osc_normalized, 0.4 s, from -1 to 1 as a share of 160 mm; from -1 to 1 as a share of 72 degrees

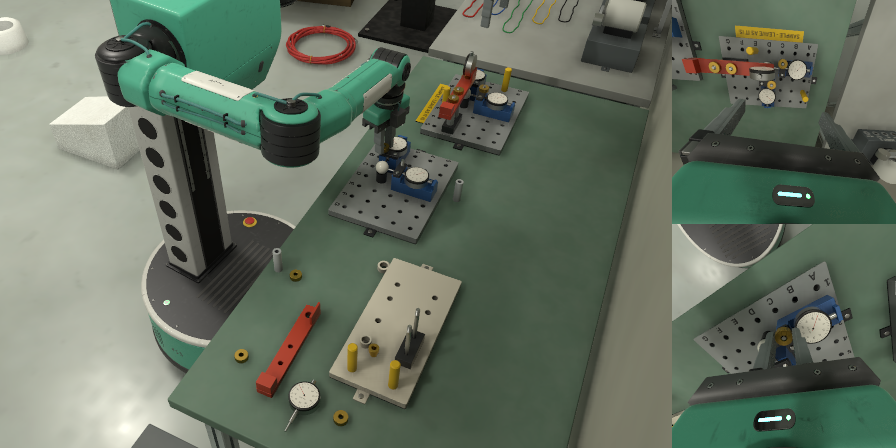R 470 105 88, 0 0 -100, 21 98 0, 25. L 551 502 272, 0 0 -100, 0 100 0, 110. Base. Camera 1019 -974 1028, -38 60 -71, 85 53 0

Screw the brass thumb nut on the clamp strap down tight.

[0.000, 0.002, -0.001, 0.001, -0.003, -0.664, 0.75, 0.000, 0.000, 0.000, 0.000, 0.000, 0.000, -1.00, 0.000, 0.000, 0.000]
